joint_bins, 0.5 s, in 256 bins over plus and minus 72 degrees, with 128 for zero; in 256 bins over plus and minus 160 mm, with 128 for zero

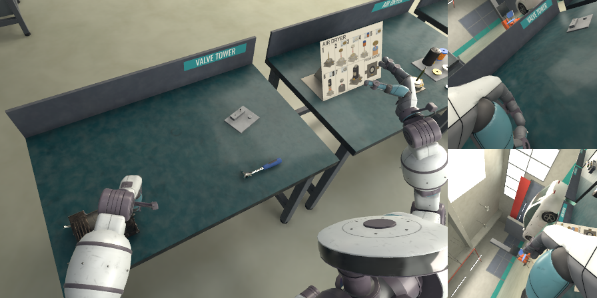R joints 33 50 50 141 32 -67 120, 561 -552 447, 96 27 10, 27 -96 4, 119, tips 21 -14 152, 30 130 154, 6 130 155. L joints 119 69 -78 110 80 -60 15, 756 321 121, 1 0 -100, -89 45 -1, 0, tips 24 -45 134, 28 -66 136, 9 -55 82. Torso joints 280. Base. Camera 209 401 1134, 45 -37 -81, -58 -81 5

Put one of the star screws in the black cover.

128 128 128 128 128 128 128 255 128 128 128 128 128 128 128 128 128 124 141 130 127 138 131 112 0 128 128 128 128 128 128 128 128 128 128 128 128 128
